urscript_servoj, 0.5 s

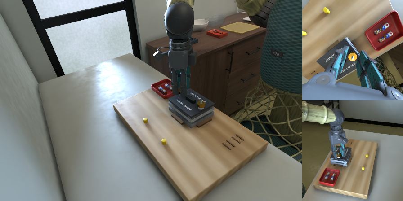R joints 131 12 52 96 -48 -65 102, 718 71 122, 0 1 -100, -67 -74 0, 34. Torso joints 478. Camera 982 591 504, -22 -77 -60, -93 35 -11
servoj([2.2923, 0.2152, 0.9110, 1.6714, -0.8362, -1.1420, 1.7837])
rq_move(177)
set_torso([0.478])

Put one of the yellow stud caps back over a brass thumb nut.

servoj([2.3105, 0.2177, 0.9224, 1.6569, -0.8174, -1.1706, 1.7540])
rq_move(178)
